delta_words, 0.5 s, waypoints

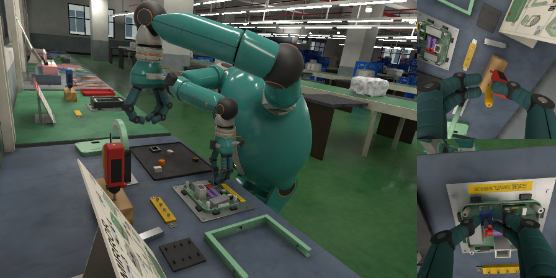R 74 420 881, -1 100 0, 50 0 -87, 15, tips 0 -17 146, 12 15 147, -12 16 146. L -132 193 661, -2 100 0, -64 -1 -77, 13, tips 0 15 129, 12 -14 131, -12 -14 131. Base. Camera 483, 3 31 95, 100 -9 0

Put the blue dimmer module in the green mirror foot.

R left 3 down 17 away 1 tipaway 1 cw 5 tipright 2 close 14t500506498i500494498m500497499 L right 0 open 1t500500499i500500499m500501500 B500500500
